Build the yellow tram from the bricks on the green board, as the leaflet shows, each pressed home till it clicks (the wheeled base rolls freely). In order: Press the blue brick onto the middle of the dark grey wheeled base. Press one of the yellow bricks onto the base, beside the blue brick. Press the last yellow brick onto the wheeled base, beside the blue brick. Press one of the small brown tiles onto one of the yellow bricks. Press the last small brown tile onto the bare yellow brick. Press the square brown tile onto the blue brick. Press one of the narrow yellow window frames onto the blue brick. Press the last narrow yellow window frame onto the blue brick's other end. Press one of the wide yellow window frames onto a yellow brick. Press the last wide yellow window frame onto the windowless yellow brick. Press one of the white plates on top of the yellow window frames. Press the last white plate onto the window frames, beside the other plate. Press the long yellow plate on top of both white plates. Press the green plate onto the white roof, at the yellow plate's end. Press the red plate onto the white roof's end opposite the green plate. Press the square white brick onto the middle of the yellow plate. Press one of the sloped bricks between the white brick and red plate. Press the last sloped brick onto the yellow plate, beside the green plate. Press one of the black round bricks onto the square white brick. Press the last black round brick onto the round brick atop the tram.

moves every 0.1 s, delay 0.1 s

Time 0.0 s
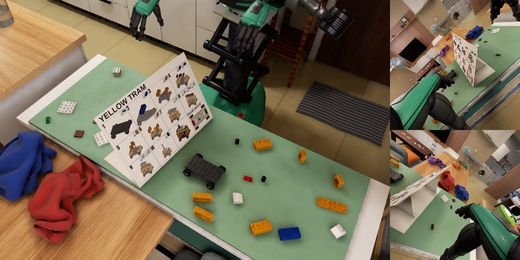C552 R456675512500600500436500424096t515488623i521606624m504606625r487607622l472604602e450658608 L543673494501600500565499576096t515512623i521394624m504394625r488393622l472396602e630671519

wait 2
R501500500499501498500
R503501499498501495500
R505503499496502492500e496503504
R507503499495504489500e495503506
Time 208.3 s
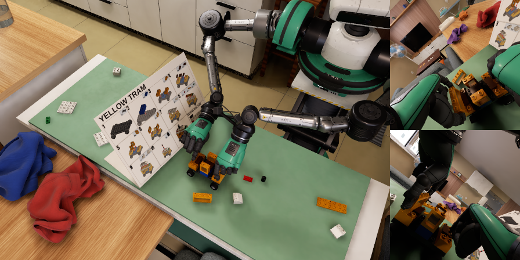C552 R497733407472579446463439430000t521544581i517548625m506544574r490541566l478539559e514684531 L521732393498600500554501584038t515490624i515418625m506455563r490457556l478458551e620676401

L501514499
L500512500
hold
Lt501473496
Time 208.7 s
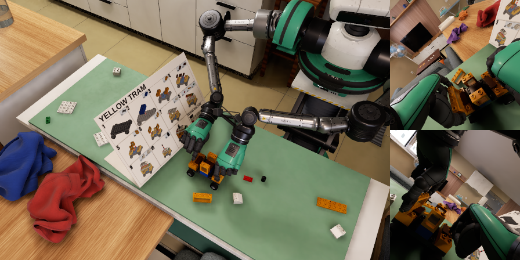C552 R497734407472579446463439430000t521544581i517548625m506544574r490541566l478539559e514684531 L521733393498600500554501584038t516490624i514418625m506455563r490457556l478458551e620677401

hold
L500508499
L500501499
L500495500t501479498i502520498
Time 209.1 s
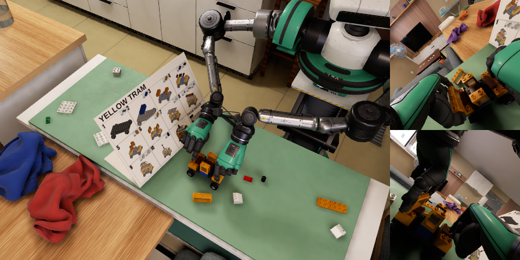C552 R497734407472579446463439430000t521544581i517548625m506544574r490541566l478539559e514684531 L521733393499600500553501585038t515490624i514418625m506455563r490457556l478458551e620677401

L500495500t500493500i501507500
Lt500501500i500499500
Ri500501500 Li500499500
Lt500501500i500498500
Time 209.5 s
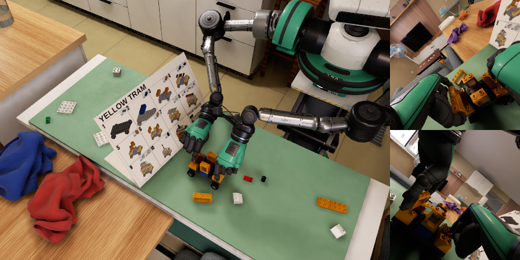C552 R497734407472579446463439430000t521544580i517547624m506544574r490541566l478539559e514684531 L521732393499600500553501585042t516492624i514416625m506455563r490457556l478458551e620676401

Lt500502500i500498500
Ri499502501 Lt500505500i500495500m500500502r500501501l500501501
Lm500501506r500501502
Lt499502500r500500505l501502505
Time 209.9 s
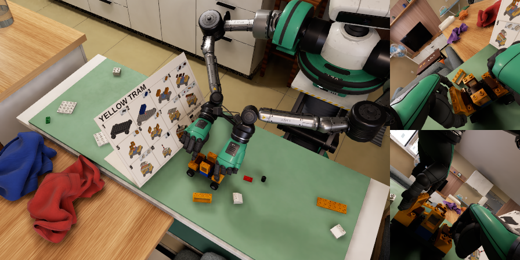C552 R497734407472579446463439430000t521544580i517548624m506544574r490541566l478539559e514683531 L521731393499600500553501585048t516496624i514411625m506456565r490458557l478459551e620676401

Lm500500506r500501504l501501504
R500501500 L500499500i501500500m500500506r500501507l501501506
R500498500 L500494500
R500495499 L500489500r500501505l500501504
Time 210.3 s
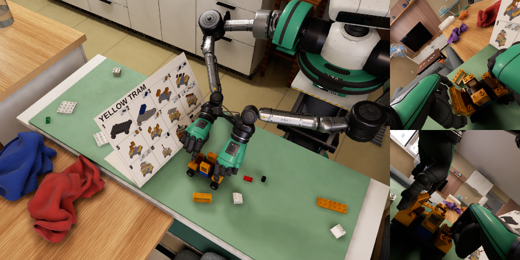C552 R497733407472580446463440430000t521544580i517548625m506544574r490541566l478539559e514683531 L521730393499600500553501585048t515496624i515411625m506456573r490459564l479461557e621676401

R500490499 L500487500m500500501r500500502l500500502
R500485500i500501500 L500486500m500500501
R500483501i499500500 L500485500
R500483500i500501500 L501486500
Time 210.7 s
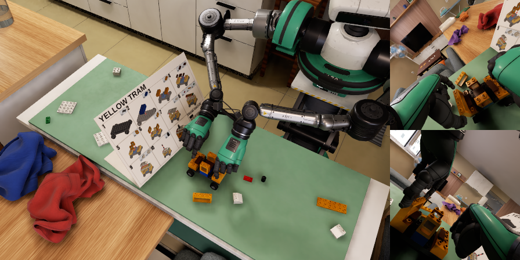C552 R497728407472580446463440430000t521544580i517547624m506544574r490541566l478539559e514681532 L521724393499600500553501585048t515496624i515411625m506456574r490459566l478461559e621673400

R500482500 L505486497
R500482500i500501500 L510486493e510490489
R501489500 L521488485e520491480
L532493479e529495473
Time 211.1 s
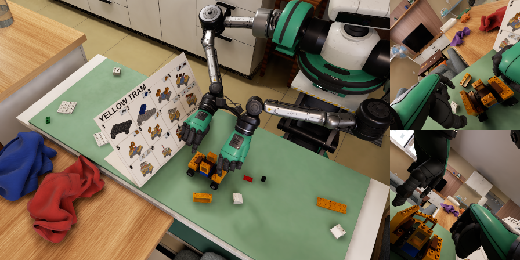C552 R497722407472580446463439430000t521544580i518546624m506544574r490541566l478539559e514679534 L526719390499600500553501585048t515496624i515411625m506456574r490459566l478461559e625670395

Ri500502501 L539496474500500500500
L541499473
R500500500 L542499473
L542500473e542499479
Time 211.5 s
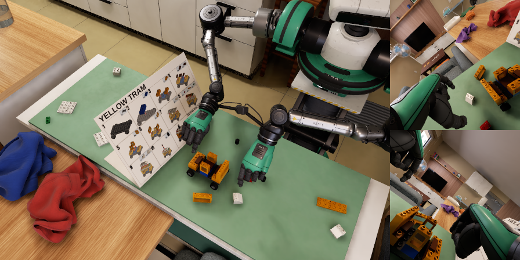C552 R497722407472580446463439430000t521544580i518548625m506544574r490541566l478539559e514679534 L543718378498600500553501585048t515496624i515411625m506456574r490459566l478461559e642670383

L541500472500500499500e543497482
L541500472e542499486
L541500473500501499500e542501489
L541499473e542500492
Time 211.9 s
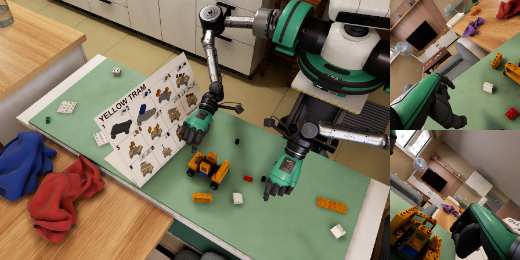C552 R497721407472580446463439430000t521544580i518548625m506544574r490541566l478539559e514679534 L561718366499600500554501584048t515496624i515411625m506456574r490459566l478461559e661670377

L542500473e542500494
L541500473e541500497
L537500475e537500500
L532499478
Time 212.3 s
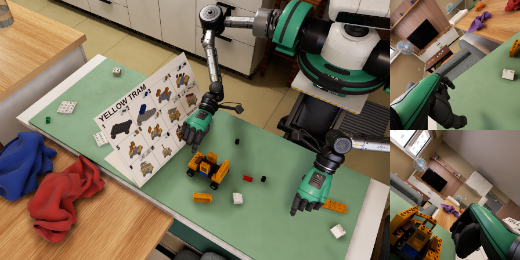C552 R497721407472580446463439430000t521544580i518548625m506544574r490541566l478539559e514679534 L579718355499600500554501584048t515496624i515411625m506456574r490459566l478461559e679670376

L525500484
L517501489500500499500
L508500495
hold
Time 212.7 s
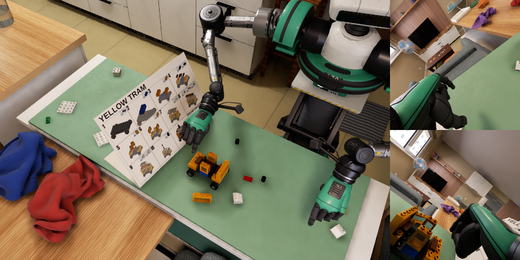C552 R497722407472580446463439430000t521544580i518548625m506544574r490541566l478539559e514679533 L587718350500600500554500584048t515496624i515411625m506456574r490459566l478461559e686670376

hold
L500499500
hold
Rt500500502i499503501
Rt499498518i498517504
Rt496481538i497538504
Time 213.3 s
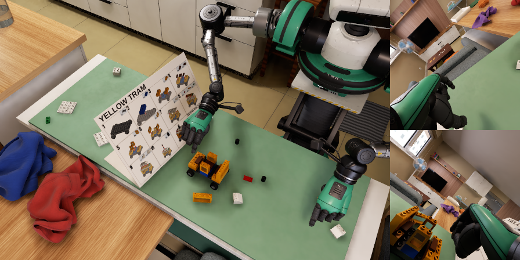C552 R497722407472580446463439430000t521545585i517552626m506544574r490541566l478539559e514679533 L587718350500600500554500584048t515496624i515411625m506456574r490459566l478461559e686670376

Rt495458541i498545500
Rt495448525i500541495l501500500
hold
Rt499480498
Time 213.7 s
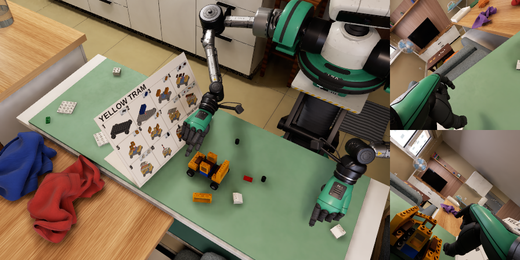C552 R497722407472580446463439430062t515496625i515602624m506544574r490541566l479539559e514679533 L587718350500600500554500584048t515496624i515411625m506456574r490459566l478461559e686670376

Rt500492498i500504499
hold
hold
hold
hold
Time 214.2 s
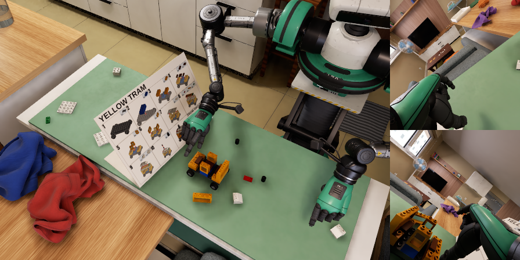C552 R497722407472580446463439430072t515488623i515606623m506544574r490541566l479539559e514679533 L587718350500600500554500584048t515496624i515411625m506456574r490459566l478461559e686670376

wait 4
R500492500501502500500t500506502i500494502
R500485498502504499500t500510502i500489502
R501483494504508498500
R503484489505512497500i500494500
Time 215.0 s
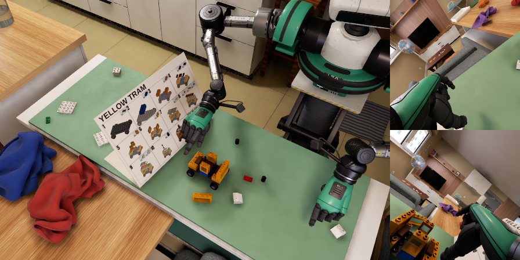C552 R497717406470582451457442431058t515496625i515596626m506544574r490541566l479539559e514679531 L587718350500600500554500584048t515496624i515411625m506456574r490459566l478461559e686670376

R505488484506514496500t500503500i500496500
R505492480507515495500t500503500
R505495478507515494500
R505497478506516494500t500499500
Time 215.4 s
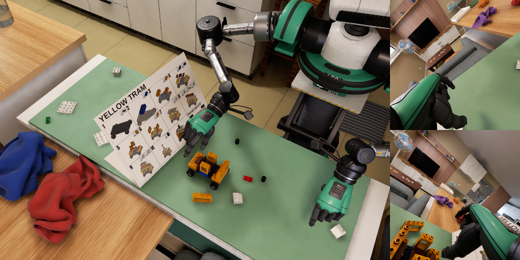C552 R499713399467588466439453437053t516500625i515592626m506544574r490541566l479539559e511684515 L587718350500600500554500584048t515496624i515411625m506456574r490459566l478461559e686670376

R505499478506516494500t500506500i500492500m500500499r500500499l500501499
R504500478506516494500t499500500i499500500m499500500r500499500l500501500e503505452
R504502479505515493500t500504500i500495500m499500500
R504504479504515493500t500499500i500504500m500500501l500500501
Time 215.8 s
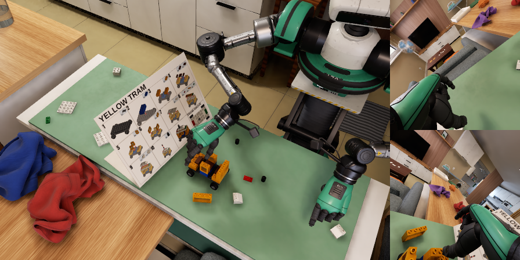C552 R501714390470594481421465450049t515502625i515589626m506544574r490540566l478540559e513687495 L587718350500600500554500584048t515496624i515411625m506456574r490459566l478461559e686670376

R504505480504516493500
R504508481504516493500r500501500
R503510482503515492500
R503512484503515492500
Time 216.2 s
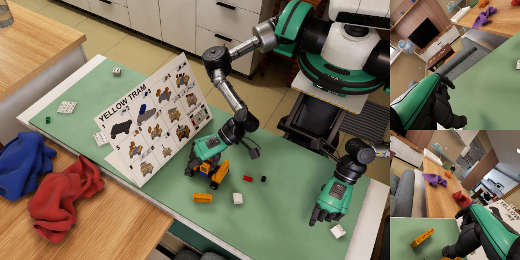C552 R502718382479597493408477468051t515502625i515592626m506544575r490540566l478539560e519689477 L587718350500600500554500584048t515496624i515411625m506456574r490459566l478461559e686670376

R502514485502515492500
R502515486502515492500
R501516488501516492500
R501517490500515492500
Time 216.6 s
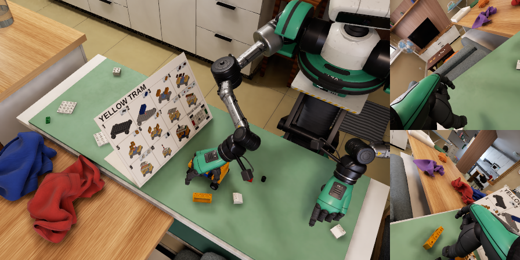C552 R504724376490600500401490490051t515502625i515592626m506544575r490541566l478539560e528689464 L587718350500600500554500584048t515496624i515411625m506456574r490459566l478461559e686670376

R501517492500514493500
R501515495500512494500
R500514497500508496500
R500512499
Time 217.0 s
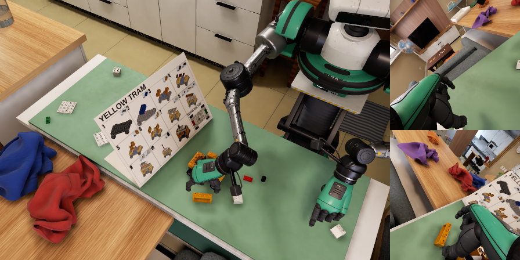C552 R504731373500600501400500507051t515502625i515592626m506544575r490541566l478539560e534689457 L587718350500600500554500584048t515496624i515411625m506456574r490459566l478461559e686670376

R500507500500501500500
hold
R500500500
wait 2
R500504501499500500500
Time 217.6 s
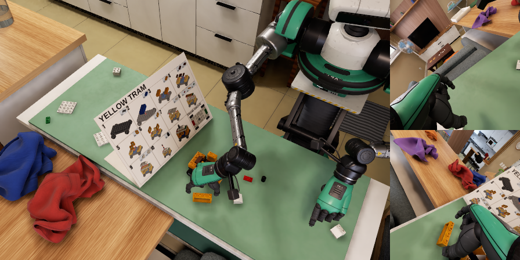C552 R504733373500600501400500508051t515502625i515592626m506544575r490541566l478539560e535690457 L587718350500600500554500584048t515496624i515411625m506456574r490459566l478461559e686670376

R500508502
R500512502499499500500
R500513501e499503503
R500513501e500502501
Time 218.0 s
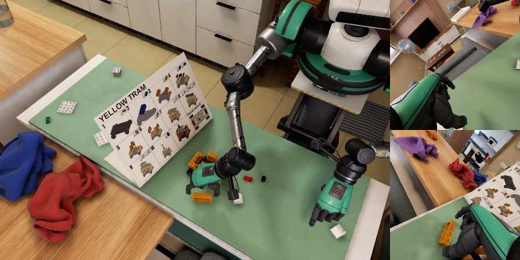C552 R504737374500600500400500507051t515502625i515592626m506544575r490541566l478539560e535692458 L587718350500600500554500584048t515496624i515411625m506456574r490459566l478461559e686670376

R500511500
R501511500
R500508500
R500504500
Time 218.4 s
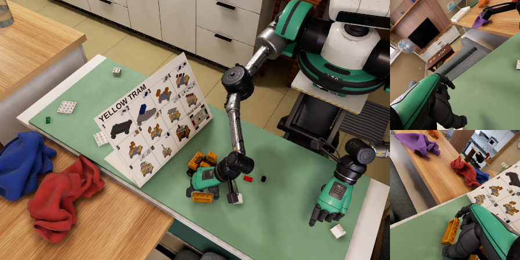C552 R504743374500600500400500507051t515502625i515592626m506544575r490541566l478539560e535694458 L587718350500600500554500584048t515496624i515411625m506456574r490459566l478461559e686670376

hold
hold
Ri500499500
R500500501t500502500i500496500
hold
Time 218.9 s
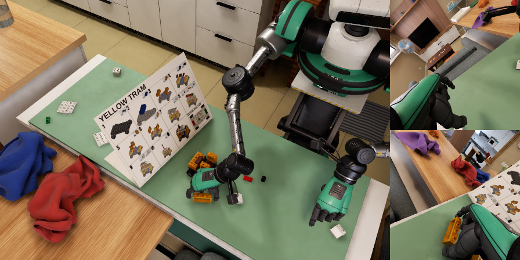C552 R504743374500600500400500507050t515502625i515590626m506544575r490541566l478539560e535694458 L587718350500600500554500584048t515496624i515411625m506456574r490459566l478461559e686670376

Ri500496500
R500500500t500502500i500496500
hold
Ri500496500
Rt500502500i500496500
Ri500496500
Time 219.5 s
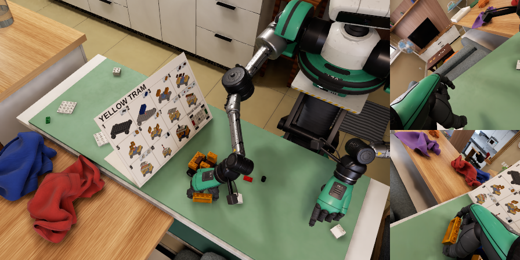C552 R504743374500600500400500507044t515505625i515584626m506544575r490541566l478539560e535694458 L587718350500600500554500584048t515496624i515411625m506456574r490459566l478461559e686670376

Ri500496500
hold
Rt500510500i501489499m500500497r500500498l501500498
Rt501520499i502481497r500500497
Rt501523498i502479496m500500497l501500497
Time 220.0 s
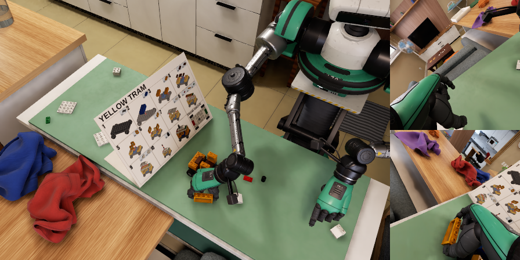C552 R504743374500600500400500507041t515506625i516580626m506544572r490540565l479539558e535694458 L587718350500600500554500584048t515496624i515411625m506456574r490459566l478461559e686670376

Rt501525497i502477495m500500497r500500497
Rm500500497r500500497l501500498
Rm500500497l501500498
Rm500500497r500500497l500500498
R500499500
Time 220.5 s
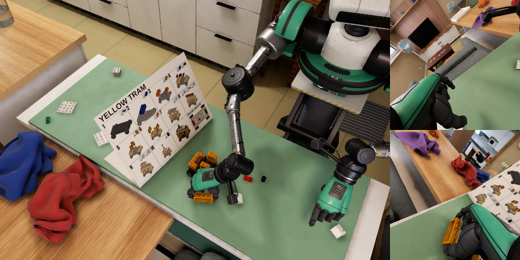C552 R504743374500600500400500507040t515507625i516579625m506544568r490540561l479540555e535694458 L587718350500600500554500584048t515496624i515411625m506456574r490459566l478461559e686670376

R500497500m500500497r500501497l500500498
R500495500
R500493500m500500497r500501497l500501498
R500490500
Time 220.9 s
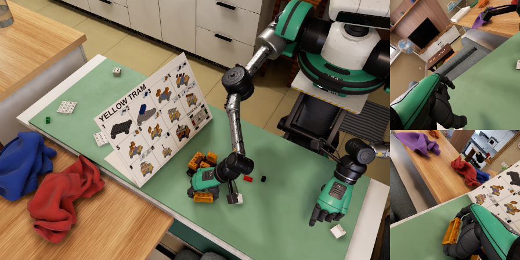C552 R504742374500600500400500507040t515507625i516579625m506544565r490541558l479540553e535693458 L587718350500600500554500584048t515496624i515411625m506456574r490459566l478461559e686670376

R500489501
R500490501m500501499r500501499l500501499
R500494500
hold
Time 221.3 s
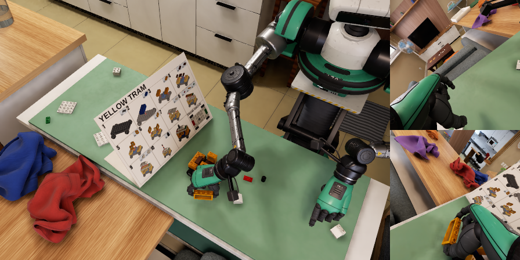C552 R504738374500600499400500507040t515507625i516579625m506545563r490542556l478541552e534692458 L587718350500600500554500584048t515496624i515411625m506456574r490459566l478461559e686670376

Rt502524498r499501499l500501499
hold
Lt501499500
Lt515491501i501491499m500500505r500501501
Lt544468494i504474493m499489532r500502515l500501506
